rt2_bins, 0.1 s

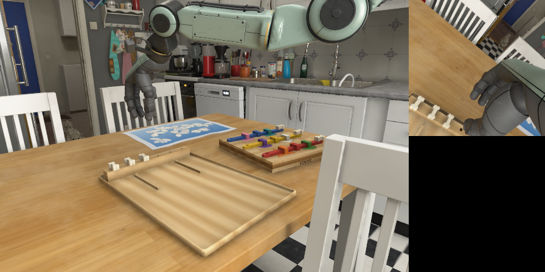R 801 -5 172, -1 -1 -100, 88 -47 -1, 36, tips 19 28 149, 31 84 150, 8 84 150, -13 49 79. Camera 376 633 321, 34 -90 -28, -94 -35 -2

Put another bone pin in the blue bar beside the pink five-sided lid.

0 129 128 128 128 128 129 175 128 128 128 128 128 128 128 128 128 128 128 128
